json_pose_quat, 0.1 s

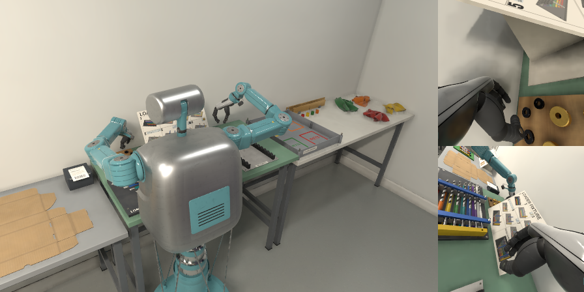R 399 -419 227, 0 0 -100, 71 71 0, 19, tips 15 30 125, 24 63 125, 7 64 126. L 691 41 47, 15 16 -97, -71 70 0, 19, tips 16 -23 107, 17 -69 108, 6 -44 74. Base. Camera -860 506 970, 70 -51 -50, -57 -82 5
{"right": {"position": [0.399, -0.419, 0.227], "rotation": [0.002, 0.382, 0.924, 0.002], "gripper": 0.019, "thumb": [0.015, 0.030, 0.125], "index": [0.024, 0.063, 0.125], "middle": [0.007, 0.064, 0.126]}, "left": {"position": [0.691, 0.041, 0.047], "rotation": [0.103, -0.384, 0.916, 0.045], "gripper": 0.019, "thumb": [0.016, -0.023, 0.107], "index": [0.017, -0.069, 0.108], "middle": [0.006, -0.044, 0.074]}, "base": [0.000, 0.000, 0.000]}

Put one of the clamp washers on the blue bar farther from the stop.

{"right": {"thumb": [0.015, 0.029, 0.125]}, "left": {"position": [0.691, 0.042, 0.038], "rotation": [0.104, -0.386, 0.916, 0.044], "gripper": 0.017, "thumb": [0.016, -0.024, 0.107], "index": [0.017, -0.066, 0.107], "middle": [0.006, -0.044, 0.073]}}
